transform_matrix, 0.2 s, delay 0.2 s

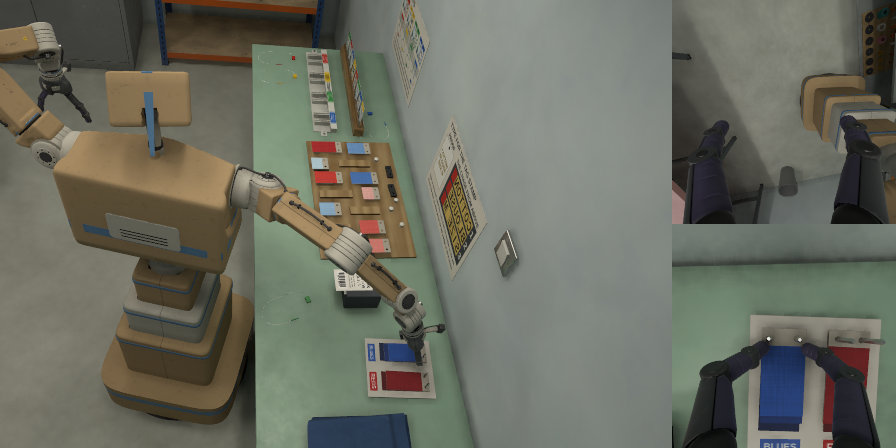R -145 -807 33, 6 -36 -93, -98 -18 1, 37, tips 0 -26 146, 0 28 147. L 288 413 235, 0 0 -100, 0 -100 0, 126, tips 0 75 146, 0 -74 147. Base. Camera -915 -454 1528, 62 -2 -79, 16 -98 15
right matrix: 0.171 -0.983 0.060 -0.145 -0.917 -0.182 -0.356 -0.807 0.361 0.006 -0.933 0.033; gripper: 0.037; thumb: 0.000 -0.026 0.146; index: 0.000 0.028 0.147
left matrix: 1.000 0.001 -0.001 0.288 0.001 -1.000 0.000 0.413 -0.001 0.000 -1.000 0.235; gripper: 0.126; thumb: 0.000 0.075 0.146; index: 0.000 -0.074 0.147
base: 0.000 0.000 0.000

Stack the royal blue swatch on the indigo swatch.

right matrix: 0.172 -0.983 0.060 -0.145 -0.917 -0.182 -0.355 -0.806 0.360 0.006 -0.933 0.031; gripper: 0.022; thumb: 0.000 -0.027 0.145; index: 0.000 0.025 0.146
left matrix: 1.000 0.001 -0.002 0.289 0.001 -1.000 -0.001 0.413 -0.002 0.001 -1.000 0.235
